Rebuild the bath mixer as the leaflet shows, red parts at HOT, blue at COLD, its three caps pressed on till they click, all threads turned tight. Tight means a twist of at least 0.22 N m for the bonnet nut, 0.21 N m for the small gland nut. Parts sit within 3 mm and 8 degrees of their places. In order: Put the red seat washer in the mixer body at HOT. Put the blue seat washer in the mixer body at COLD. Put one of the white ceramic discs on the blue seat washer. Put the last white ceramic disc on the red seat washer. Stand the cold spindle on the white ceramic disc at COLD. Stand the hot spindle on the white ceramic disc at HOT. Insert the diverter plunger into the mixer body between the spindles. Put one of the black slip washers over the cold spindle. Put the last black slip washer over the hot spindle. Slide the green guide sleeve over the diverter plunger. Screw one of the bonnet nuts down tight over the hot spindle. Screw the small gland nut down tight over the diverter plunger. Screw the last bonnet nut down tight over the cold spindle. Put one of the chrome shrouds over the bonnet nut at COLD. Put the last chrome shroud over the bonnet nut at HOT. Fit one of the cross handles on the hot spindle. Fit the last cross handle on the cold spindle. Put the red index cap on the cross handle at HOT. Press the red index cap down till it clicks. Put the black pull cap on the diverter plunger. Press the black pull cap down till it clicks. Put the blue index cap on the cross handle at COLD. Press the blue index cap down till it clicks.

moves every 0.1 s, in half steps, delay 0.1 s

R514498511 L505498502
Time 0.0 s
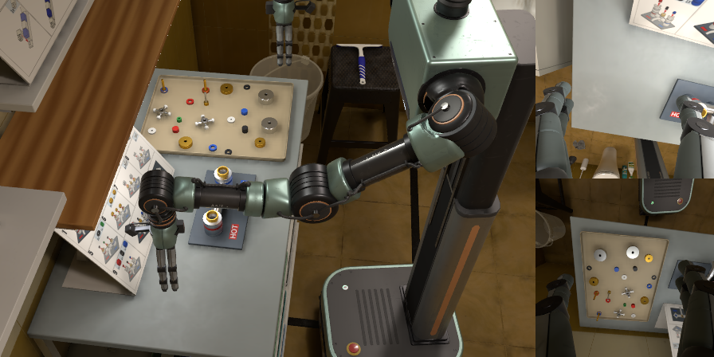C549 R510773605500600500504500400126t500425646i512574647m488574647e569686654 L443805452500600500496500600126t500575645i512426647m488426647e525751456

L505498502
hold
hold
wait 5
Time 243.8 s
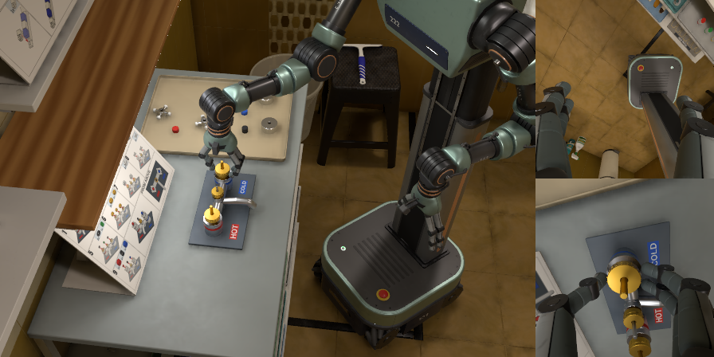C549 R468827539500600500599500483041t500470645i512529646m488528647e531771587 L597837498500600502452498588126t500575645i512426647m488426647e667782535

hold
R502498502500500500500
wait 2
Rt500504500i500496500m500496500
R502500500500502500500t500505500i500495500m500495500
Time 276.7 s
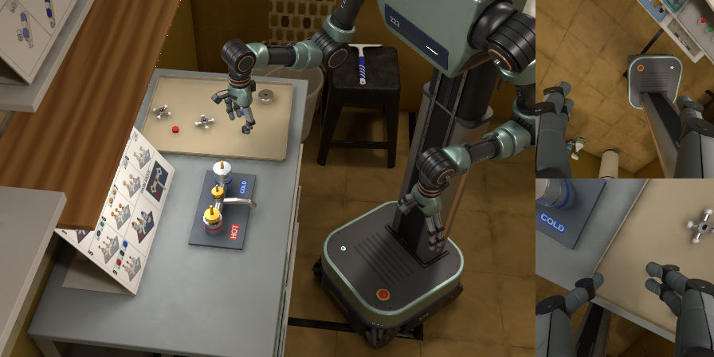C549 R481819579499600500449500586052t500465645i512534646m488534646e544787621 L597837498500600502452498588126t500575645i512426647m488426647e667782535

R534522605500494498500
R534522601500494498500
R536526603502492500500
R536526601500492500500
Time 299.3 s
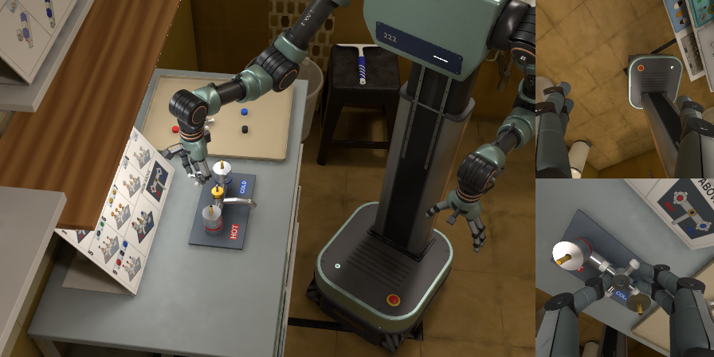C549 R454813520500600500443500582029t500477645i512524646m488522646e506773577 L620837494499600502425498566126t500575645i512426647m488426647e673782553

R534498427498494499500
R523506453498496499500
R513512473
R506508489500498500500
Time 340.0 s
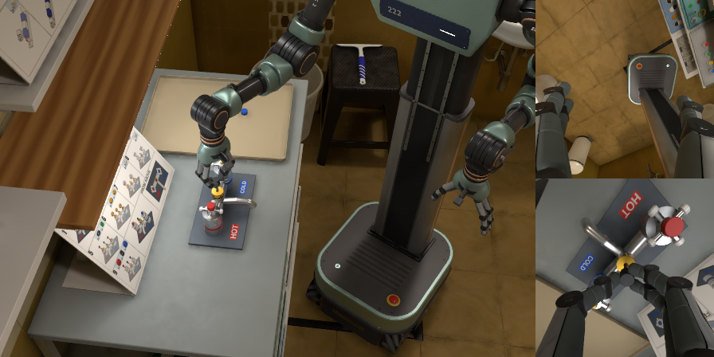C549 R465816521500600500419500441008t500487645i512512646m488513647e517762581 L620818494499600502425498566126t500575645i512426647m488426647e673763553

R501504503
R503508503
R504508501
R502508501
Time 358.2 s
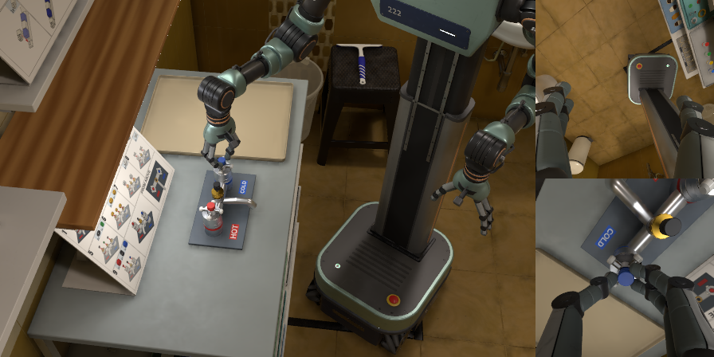C549 R468818540500600500419500441015t500482646i512515647m488515647e518765601 L620818494499600502425498566126t500575645i512426647m488426647e673763553

Ri500503500
hold
hold
R502494501
R502490501
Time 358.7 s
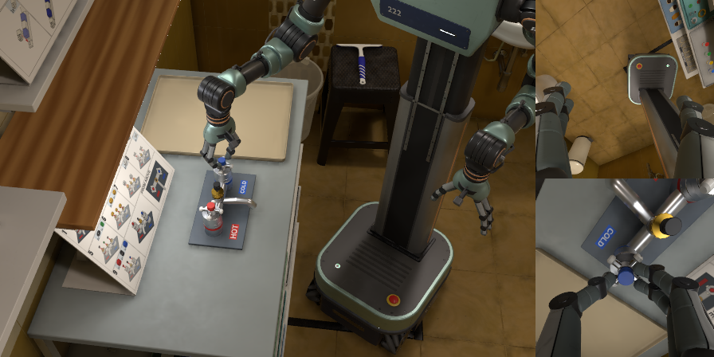C549 R468818540500600500419500441022t500480646i512519647m488519647e518765601 L620818494499600502425498566126t500575645i512426647m488426647e673763553

R502486501
R501484503
R503486503
R503490503
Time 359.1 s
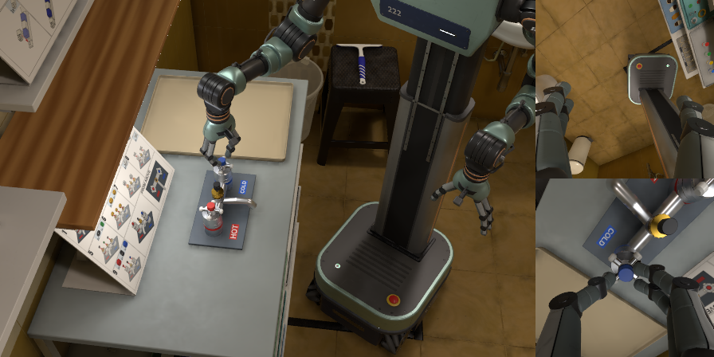C549 R468815540500600500419500441022t500480646i512519647m488519647e517765602 L620818494499600502425498566126t500575645i512426647m488426647e673763553

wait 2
R502498501
hold
Rt500506500i500495500m500494500
hold
Rt500506500i500495500
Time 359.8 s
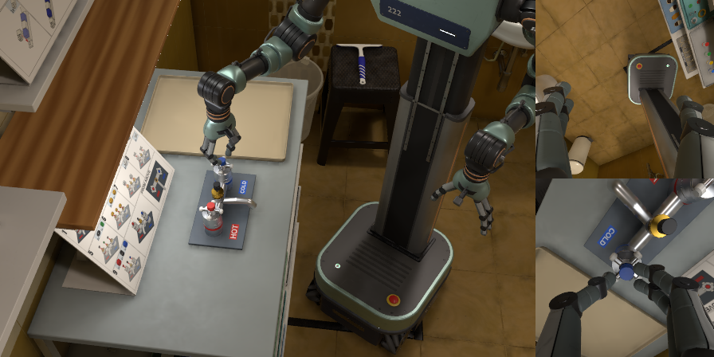C549 R468814540500600500419500441020t500481646i512518647m488518647e517765602 L620818494499600502425498566126t500575645i512426647m488426647e673763553

Rt500506500i500494500m500494500
Rt500506500i500494500m500494500
Rt500506500i500494500m500494500
Rt500506500i500494500m500494500
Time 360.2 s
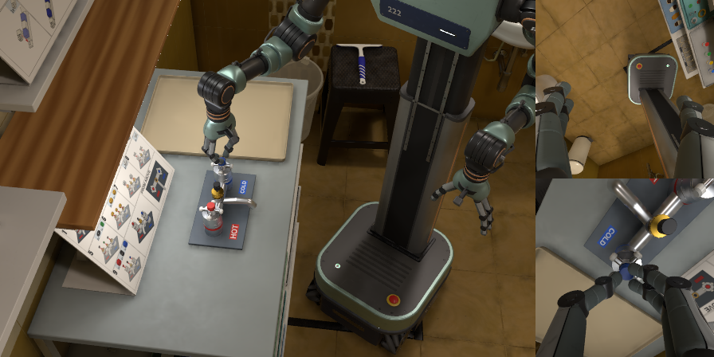C549 R468814540500600500419500441005t500489646i512511647m488511647e517765602 L620818494499600502425498566126t500575645i512426647m488426647e673763553

Rt500502499i500498499m500498499
Rt500507496i500494497m500494497
R501500503t500515492i500488494m500488494
Rt500522488i500483492m500483492
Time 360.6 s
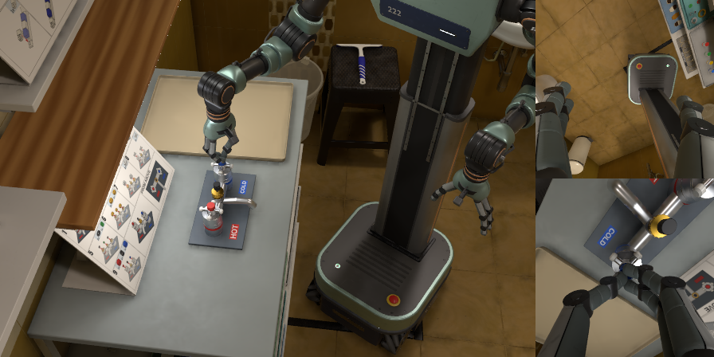C549 R468814540500600500419500441000t500496644i512505645m488505646e517765602 L620818494499600502425498566126t500575645i512426647m488426647e673763553

Rt500515493i500488495m500488495
R502502501t500507497i500494498m500493498
R502506501t500501500i500499500m500498500
R502508501t500499500i500501500m500501500
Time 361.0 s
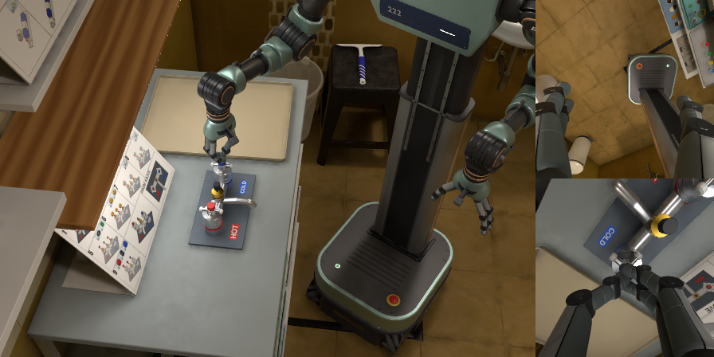C549 R468815540500600500419500441000t500498644i512503645m488503646e517765602 L620818494499600502425498566126t500575645i512426647m488426647e673763553

R502510501t500507496i500495497m500495497
R502514501t500516491i500487494m500487494
R502518501t500520488i500483492m500483492
R501522503m500484492
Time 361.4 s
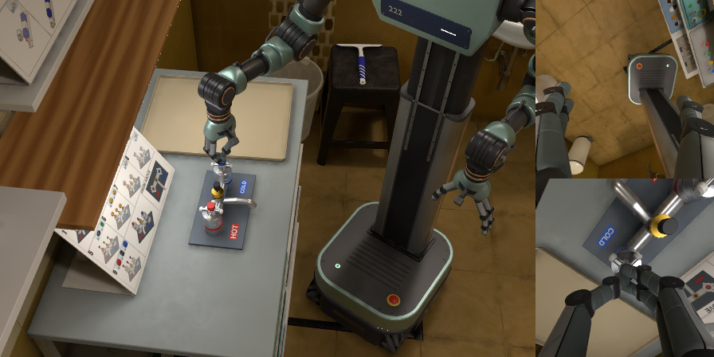C549 R468815540499600500419499441000t500498643i512503645m488502645e518765602 L620818494499600502425498566126t500575645i512426647m488426647e673763552

R503524503
R503528503i500486493
R503532503
R503534503
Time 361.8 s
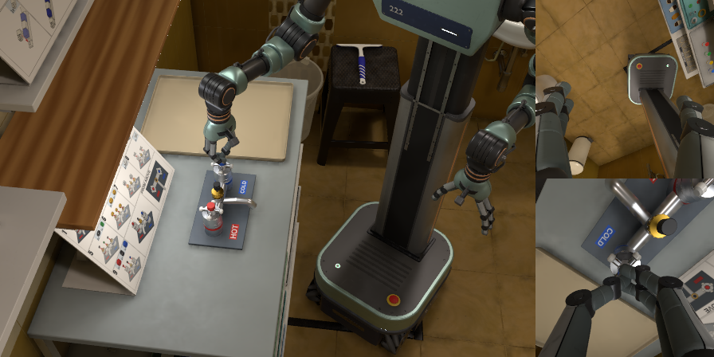C549 R468816540498600499420498441000t500499643i512502644m488501644e518765601 L621818494499600502425498566126t500575645i512426647m488426647e673763552

hold
hold
R503512503t500514492i500490495m500490495
R505490504t500496499i500506500m500506500
R506476506t500475503i500523502m500522502
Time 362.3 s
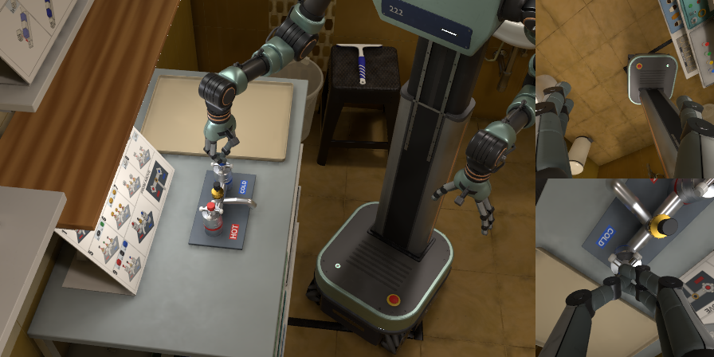C549 R468815540500600500419500441000t500498643i512503645m488503645e518765602 L620819494499600502425498566126t500575645i512426647m488426647e673763553

R511468510t500469503i500527502m500527502
R529472526t500473503i500525502m500525502
R549478543
R562486556t500494500
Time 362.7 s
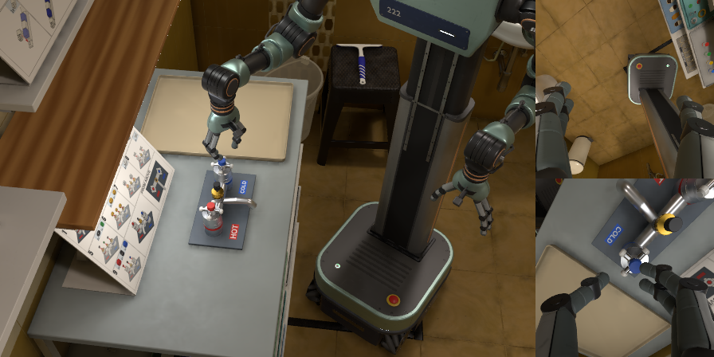C549 R474810545500600500419500441045t500468646i512530647m488530647e519766609 L620818494499600502425498566126t500575645i512426647m488426647e673763553

R568492564
R572496565
R573498566
R573500566
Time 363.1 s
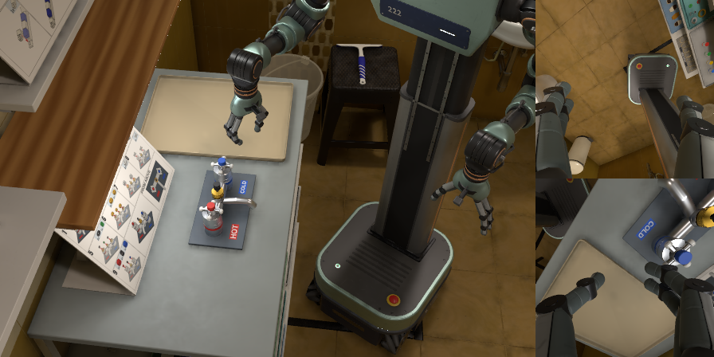C549 R487809557499600500419499441050t500466646i512533647m488533647e524765623 L620818494499600502425498566126t500575645i512426647m488426647e673763552

R572502563
R564506556
R552508546
R536510531
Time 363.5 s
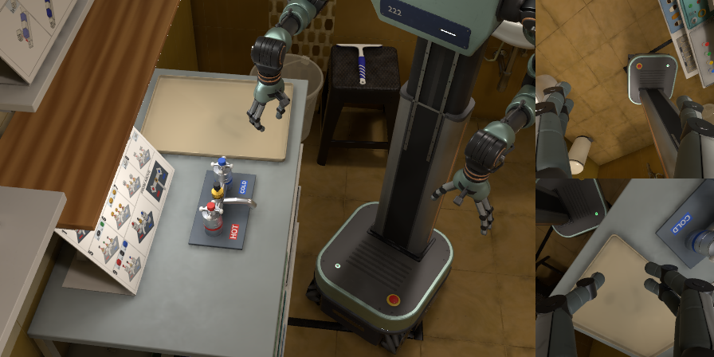C549 R502810571499600500419499441050t500466646i512533647m488533647e532758645 L620818494499600502425498566126t500575645i512426647m488426647e673763552

R523512520
hold
R502502501
hold
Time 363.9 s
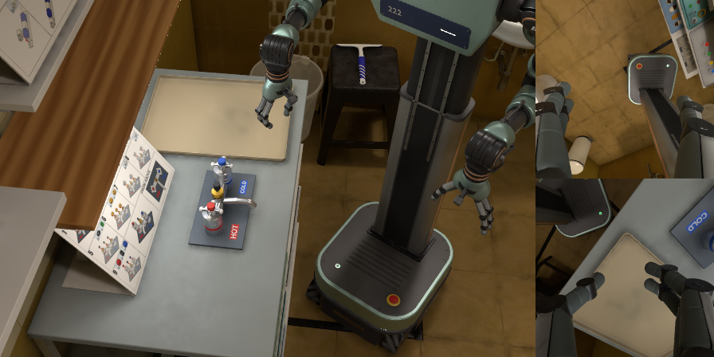C549 R505812574500600500419500441050t500466646i512533647m488533647e534756648 L620818494499600502425498566126t500575645i512426647m488426647e673763552

hold
hold
hold
hold
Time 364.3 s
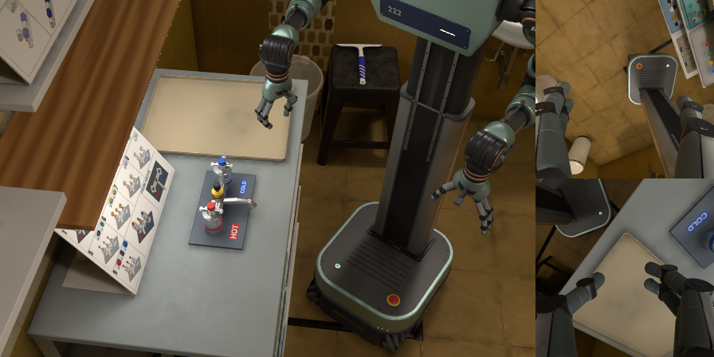C549 R505812574500600500419500441050t500466646i512533647m488533647e534756647 L620818494499600502425498566126t500575645i512426647m488426647e673763552

hold
hold
hold
hold
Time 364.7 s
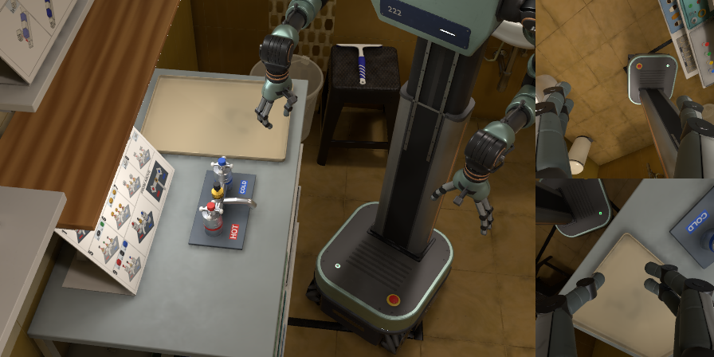C549 R505812574500600500419500441050t500466646i512533647m488533647e534756647 L620818494499600502425498566126t500575645i512426647m488426647e673763552

hold
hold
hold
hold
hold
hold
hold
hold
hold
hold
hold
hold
R502498501
done
